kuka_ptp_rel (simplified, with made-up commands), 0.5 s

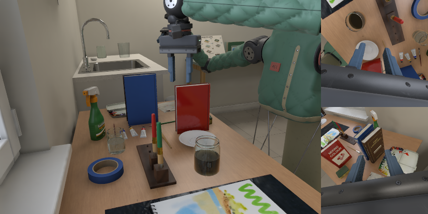R joints -14 71 50 132 100 -64 -1, 558 -469 373, 74 52 -43, 58 -82 1, 45. L joints 107 42 -90 100 -76 98 -77, 771 170 297, 0 0 -100, 70 -72 0, 40. Torso joints 494. Base. Camera 1076 780 439, -34 -88 -32, -93 38 -4

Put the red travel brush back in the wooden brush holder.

END
